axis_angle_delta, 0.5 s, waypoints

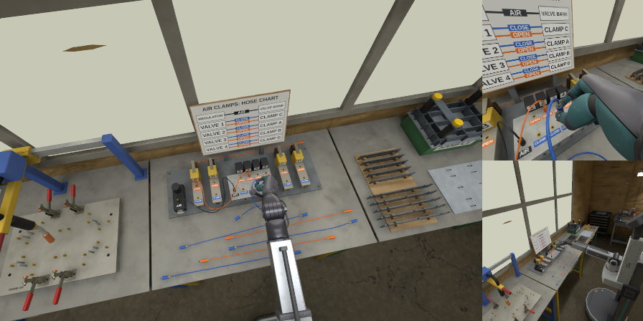R 886 -27 185, 46 41 -79, 69 -72 2, 0, tips 13 39 122, 16 62 122, 7 33 70, -8 29 64, -17 31 56. Base. Camera 493 103 1165, 47 -7 -88, -19 -98 -2

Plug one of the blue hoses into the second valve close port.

position: 2.6 1.9 -6.3; rotation: 0.81 -0.41 -0.41 5.0; thumb: 0.5 2.0 -0.9; index: 0.3 -1.6 -0.5; middle: 0.0 0.0 -0.1; ring: 0.0 0.0 -0.1; little: 0.0 0.0 0.1
base: 0.0 0.0 0.0
